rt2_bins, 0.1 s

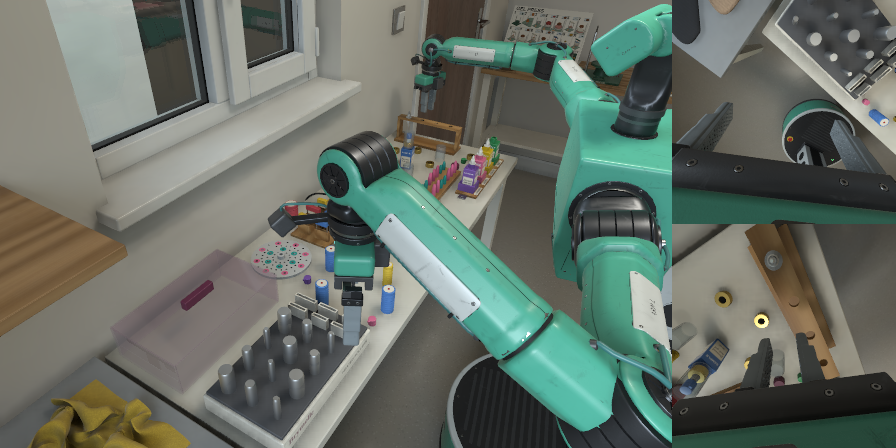R 577 -637 154, 0 1 -100, -46 -89 -1, 27. L 420 554 316, 1 2 -100, 35 -94 -1, 110. Base. Camera 255 1016 783, 31 -77 -56, -93 -38 0

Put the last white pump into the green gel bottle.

0 141 121 128 128 128 126 192 128 128 128 128 128 128 0 128 128 128
